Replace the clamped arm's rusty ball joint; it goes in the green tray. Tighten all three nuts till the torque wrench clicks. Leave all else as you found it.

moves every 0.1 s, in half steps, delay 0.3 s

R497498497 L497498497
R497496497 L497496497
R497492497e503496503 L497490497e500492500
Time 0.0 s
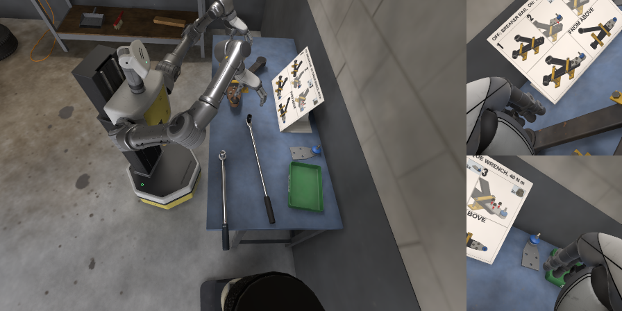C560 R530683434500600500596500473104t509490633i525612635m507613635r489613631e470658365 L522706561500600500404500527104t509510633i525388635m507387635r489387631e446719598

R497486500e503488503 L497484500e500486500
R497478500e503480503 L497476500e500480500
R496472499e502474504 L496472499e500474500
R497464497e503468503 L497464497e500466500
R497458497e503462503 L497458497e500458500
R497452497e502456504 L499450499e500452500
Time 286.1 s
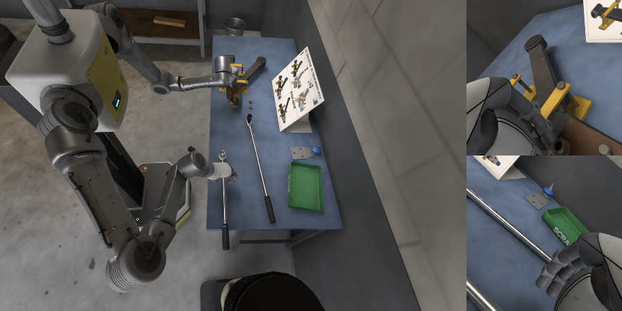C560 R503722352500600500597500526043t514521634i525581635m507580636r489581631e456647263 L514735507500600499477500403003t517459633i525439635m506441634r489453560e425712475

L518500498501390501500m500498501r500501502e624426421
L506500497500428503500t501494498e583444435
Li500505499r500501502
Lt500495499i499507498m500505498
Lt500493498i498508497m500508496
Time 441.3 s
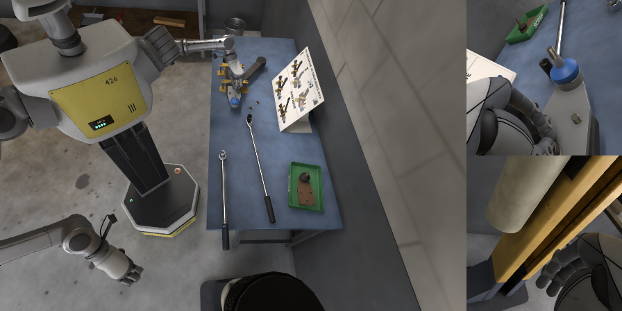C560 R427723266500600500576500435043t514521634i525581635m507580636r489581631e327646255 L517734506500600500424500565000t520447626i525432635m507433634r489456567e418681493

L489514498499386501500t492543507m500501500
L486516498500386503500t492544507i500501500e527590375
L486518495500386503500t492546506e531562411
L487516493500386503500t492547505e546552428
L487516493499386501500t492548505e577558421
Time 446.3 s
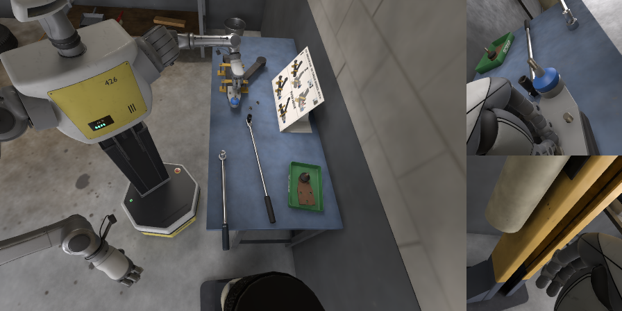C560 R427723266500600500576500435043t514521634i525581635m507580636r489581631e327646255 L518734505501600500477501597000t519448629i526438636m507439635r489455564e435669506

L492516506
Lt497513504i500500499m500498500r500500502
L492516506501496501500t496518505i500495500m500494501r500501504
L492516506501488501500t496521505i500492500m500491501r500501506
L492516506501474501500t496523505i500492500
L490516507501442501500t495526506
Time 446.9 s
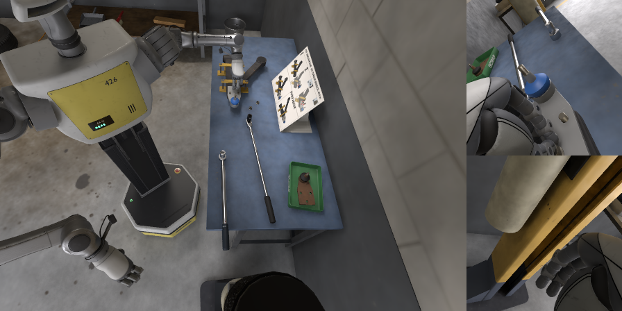C560 R427723266500600500576500435043t514521634i525581635m507580636r489581631e327646255 L518734505501600499482501598000t519448629i526438635m507438634r489456566e435669506

L489516509501410501500t495529507
L489514509499390501500t494532507e403550436
L487516507499386501500t493536507e408564419
L486516506500386500500t493539507e424576403
L485516505500386500500t493542506e446590386
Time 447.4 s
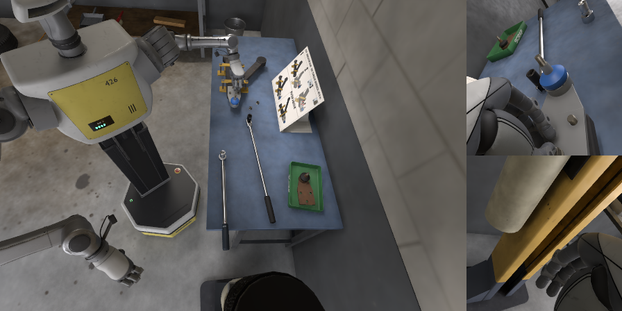C560 R427723266500600500576500435043t514521634i525581635m507580636r489581631e327646255 L518734505500600501439500579006t519452629i526429635m507430636r489457571e421674499

L484516502500386500500t492544506e475604369
L483516501499386501500t492545505e507610358
L482518499500384503500t492547505e526596370
L481518496499384504500e533566407
L484518493500386503500t492547505e539546441
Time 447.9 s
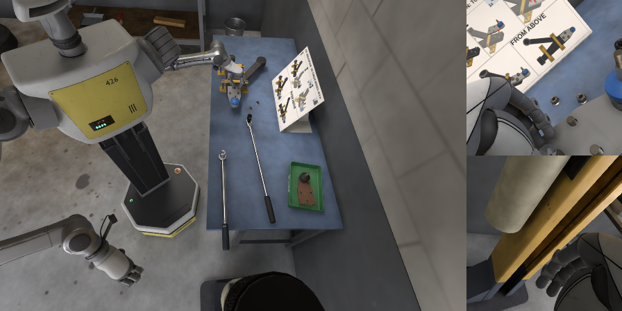C560 R428723266500600500576500435043t514521634i525581635m507580636r489581631e327646255 L518734506501600500400501492008t518454629i526429635m507430636r489457571e412697473

L486518492499386501500t492548505e565550437
L488518492499386501500e595558425
L490518490499386501500t492548505e618554421
L493518487500386503500t492548505e635544418
L494518486499386504500t492548505
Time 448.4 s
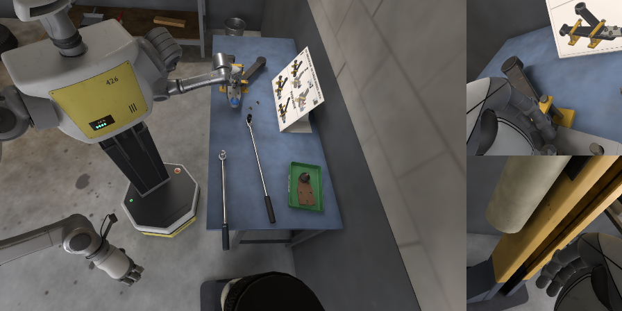C560 R427722267500600500576500435043t514521634i525581635m507580636r489581631e327646255 L517733507501600500452501412008t518454629i526429635m507430636r489457571e428711456

L498518487497386503500e652516429
L501518487499392501500e660502417
L504522481499430501500e614498431
L509522481499472504500e550498462
hold
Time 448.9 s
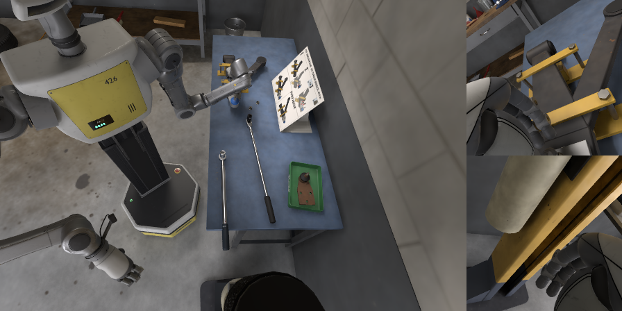C560 R427722267500600500576500435043t514521634i525581635m507580636r489581631e327646255 L516733508501600500547500412013t517459631i526429635m507430636r489457571e465717439

hold
Lt495529505i500501500m500502500
L510522487499502501500t498513504i500504500m500506500e505502477
Lt498509503e509502470
L507520490499504501500t498509504i500504500m500506500e508502471
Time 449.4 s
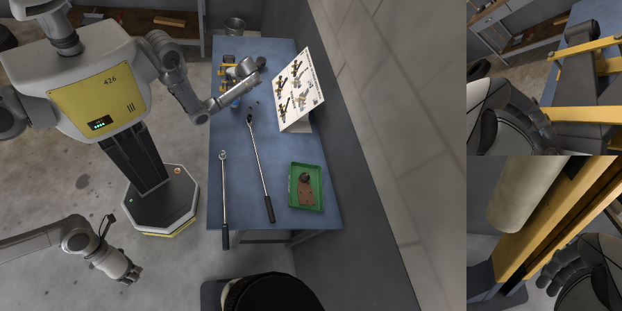C560 R427722267500600500576500435043t514521634i525581635m507580636r489581631e327646255 L515733507501600500565500424011t518457631i526429635m507430636r489457571e471716435

L504518496500512503500t498512505i500505500e501504473
L501516499500524503500t497513506
L500516500499556501500t497512505i499502500m500503499
L500518500499586501500t497509504i499502499m500505498r500500498
L500518500499604501500t498506503i499505499m500507498r500500497
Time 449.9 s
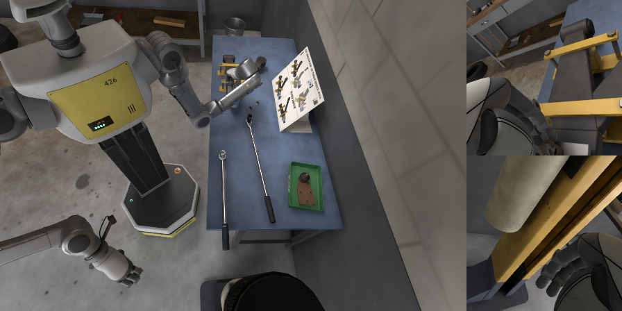C560 R427723266500600500576500435043t514521634i525581635m507580636r489581631e327646255 L516734505500600500559500420000t519448629i526435635m507437636r489457571e472717430

L500516500499608501500t498506503m500506498r500500497e367502531
L501514501500608500500t498505502i499505498r500500497e342482574
L501514501500606500500t498504502i499505498m499506497r500500497e319448629
L499516499499608501500t498506503i499503499m499504498r500500497e321418653
L496516499497608503500t498507503r500500497e357406637
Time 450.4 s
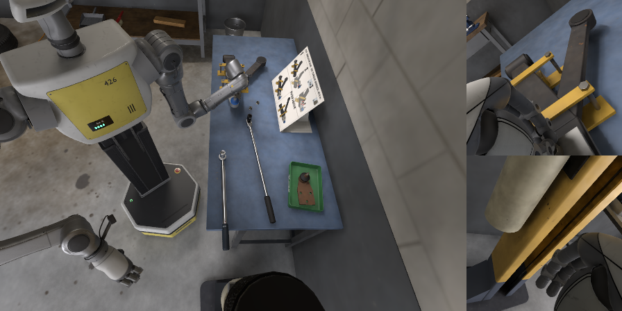C560 R427723266500600500576500435043t514521634i525581635m507580636r489581631e327646255 L516734506500600501485501401000t519447629i526437636m507440635r489457568e442718439

L496516499496608502500t498508504r500499497
L497516497496608502500t497510504i500503499m500503499
L496516499499606501500t497510504i500502499e453390615
L496516499499606501500r500499499e482386615
L494516500499606501500t497512505m500503499r500499500e512402602
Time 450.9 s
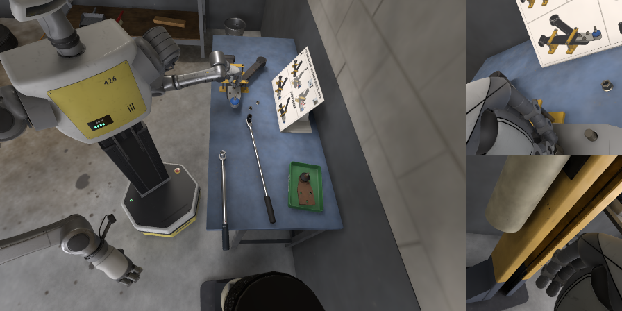C560 R427723266500600500576500435043t514521634i525581635m507580636r489581631e327646255 L517734506501600501411501455000t520447628i525437635m506440635r489456564e410694474

L494516500499606501500t497511505e542452567
L494516500499608501500t497510504e569504532
L496514499499602501500m500504498e577506529
L493514499499566501500e553496522
L492514500500528503500t497510504
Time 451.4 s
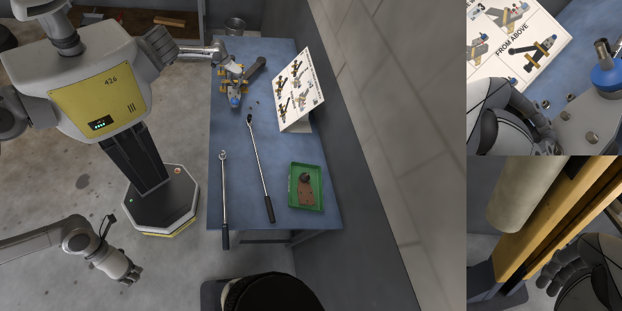C560 R427723266500600500576500435043t514521634i525581635m507580636r489581631e327646255 L517734506501600501411501545000t520446628i526436635m506439636r489455563e415677495

Lt498509504i499503499
Lt498508504m500504498r500500499
L490514502500502503500
L492514503500522503500r500499498
L492516503500546503500
